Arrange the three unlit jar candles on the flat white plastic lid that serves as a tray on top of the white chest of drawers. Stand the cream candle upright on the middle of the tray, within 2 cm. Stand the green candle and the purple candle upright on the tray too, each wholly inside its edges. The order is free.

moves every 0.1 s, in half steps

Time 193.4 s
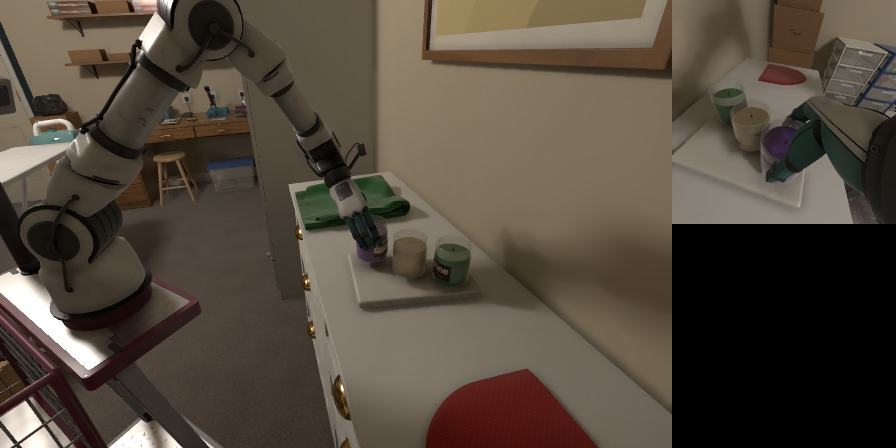C527 R516598427542591503507500400073t515505627i521595627m504592626r487593622e448485399

R498520500
R496522499
R496514499
R496506499
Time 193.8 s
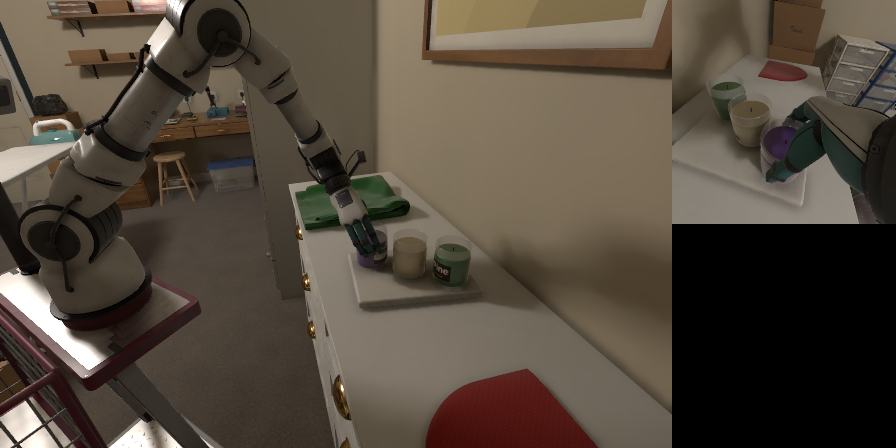C527 R516603428542591503507500400073t515505627i521595627m504592626r487593622e451488400

R496498499500502500500
hold
hold
R498498500t502515500i499489501m500494500
Rt500505500i500496500m500498500
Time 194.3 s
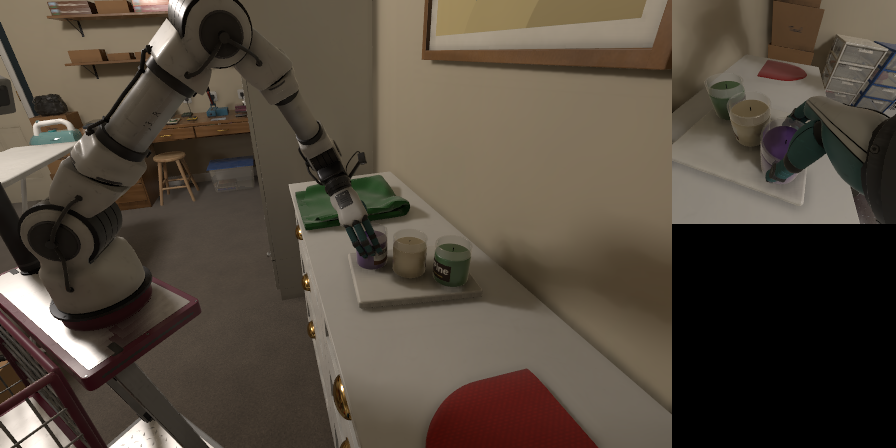C527 R516603428542591503506500400073t515505627i521595627m504592626r487593622e451488401

Rt500499500i500502500m500501500r500501500
Rt500497500i500502500m500503500r500504500
Rt500496500i500506499m500505500r500505500
Ri500502500r500504500
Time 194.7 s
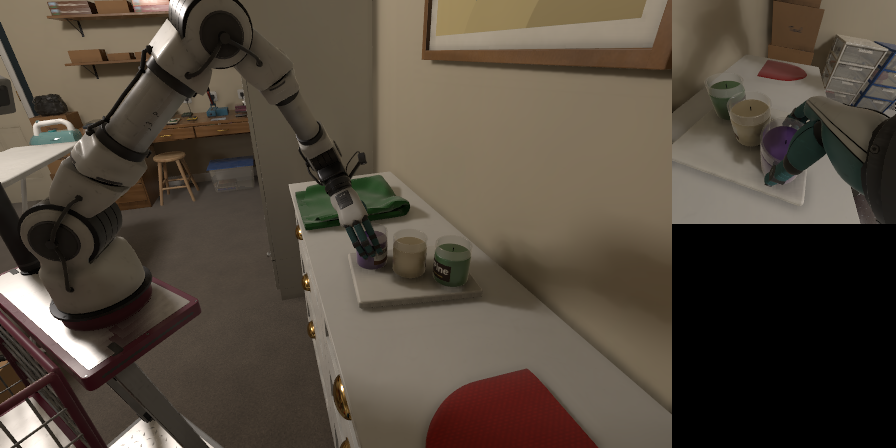C527 R516603428542591503506500400081t515500626i522598626m504595626r487597622e451489401

hold
Ri499500500
Rt500503501
Rt500504501i499497501
R498498500i499496501
Rt501507501
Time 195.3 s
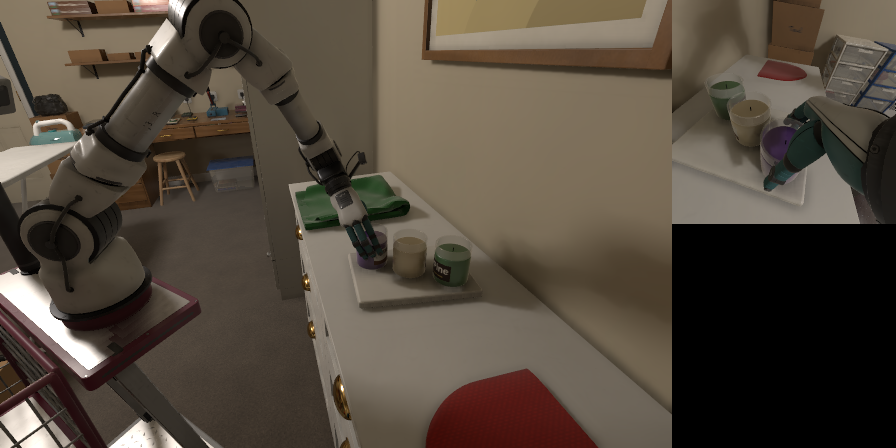C527 R516603428542591503506500400087t515497626i521602625m504597626r487598622e451488401

Rt501507501i499496501
Rt500506501i500497501
Rt500504501i500497501
Rt500503501
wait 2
Rt500507501i499494501
Ri499494502
Rt500507501i499494501
